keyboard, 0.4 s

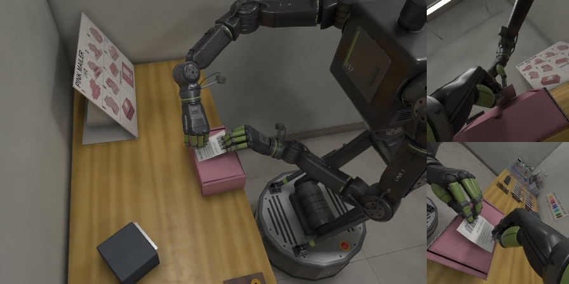R -8 812 670, 3 100 -6, 27 -7 -96, 0, tips 15 41 124, 21 51 126, 4 49 125, -12 51 122, -28 53 109. L 69 816 689, -94 35 3, 35 94 2, 0, tips 15 -39 124, 21 -50 125, 3 -47 124, -12 -45 120, -27 -49 109. Base. Camera 1680, 3 77 64, 100 -4 0

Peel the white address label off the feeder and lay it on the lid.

R> f21 w1
